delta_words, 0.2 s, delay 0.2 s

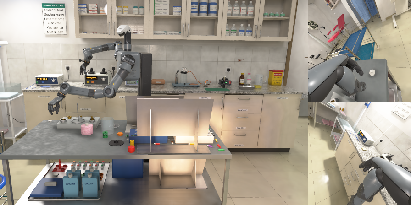R -736 365 2707, 1 100 0, -61 1 79, 96, tips 17 -13 122, 29 106 123, 6 107 125, -18 107 121. L -782 578 1964, 2 100 0, 74 -2 67, 10, tips 17 -28 124, 25 -65 125, 6 -44 75, -13 -40 67. Base. Camera 656, 0 24 97, 100 -2 0

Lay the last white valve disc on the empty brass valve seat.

R right 0 tipaway 0 L left 40 down 23 tipleft 1 open 1t500500500i500500500m500500500r500500499 B500500500
